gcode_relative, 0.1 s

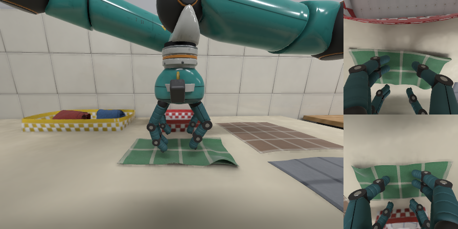R 413 -31 824, 11 -1 -99, 9 100 0, 45, tips 0 -32 145, 12 31 147, -12 31 146. L 505 -42 824, -11 1 -99, -9 -100 0, 46, tips 0 32 145, 12 -31 147, -12 -31 146. Base. Head -3 12. Camera 185 -5 933, 98 -5 -21, -5 -100 0

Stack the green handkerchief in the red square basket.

T1 G91 G1 X-0.1 Y0.4 Z-4.0 A0.0 B0.0 C0.0 S45.5
T2 G91 G1 X-0.4 Y0.3 Z-4.1 A0.0 B0.0 C0.0 S46.0
